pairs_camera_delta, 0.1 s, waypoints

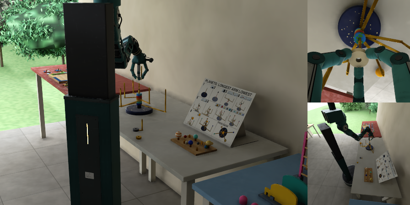R -93 -161 2502, -1 96 28, -87 13 -47, 28, tips 0 -22 151, 19 11 151, -19 11 151. Base. Camera 769, 0 -96 -28

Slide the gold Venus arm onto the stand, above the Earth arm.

position x=-1 y=+42 z=+8 rotation rx=+0.1 ry=+0.1 rz=-0.3 grip=-15 thumb thumb_x=+0 thumb_y=+29 thumb_z=-17 index index_x=-35 index_y=-19 index_z=-25 middle middle_x=+35 middle_y=-19 middle_z=-24 | base forward=+0 left=+0 turn_left=+0.0
